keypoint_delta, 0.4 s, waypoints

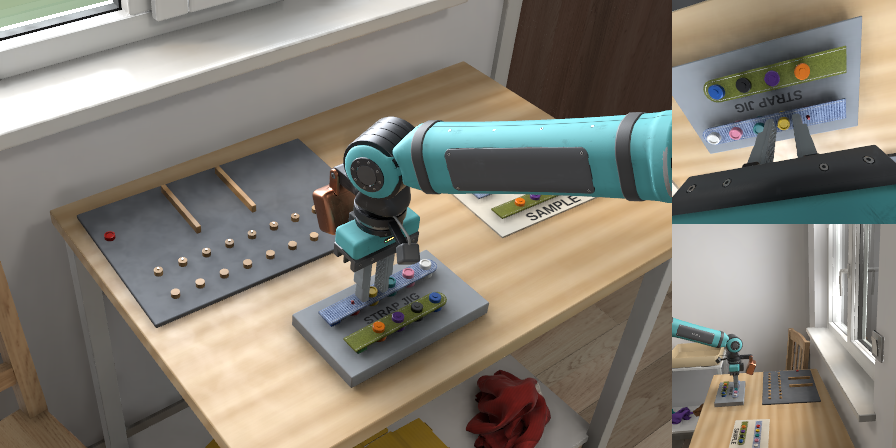R 90 871 908, -1 100 0, -80 0 -60, 24. Base. Camera 923, 3 64 77, 100 -4 0

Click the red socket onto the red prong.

R499494501498500498506501503 B500500500
